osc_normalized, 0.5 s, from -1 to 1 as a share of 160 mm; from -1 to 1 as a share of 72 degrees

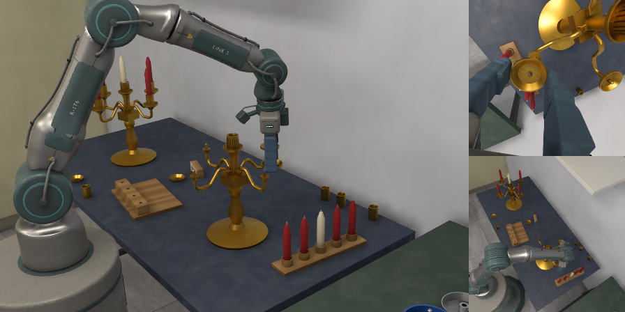R 568 -177 278, 13 12 -98, 69 70 18, 54. Base. Camera -338 -1149 841, 58 72 -39, 77 -64 -5

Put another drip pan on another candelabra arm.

[-0.051, 0.086, -0.049, 0.000, 0.000, 0.000, 0.01, 0.000, 0.000, 0.000]
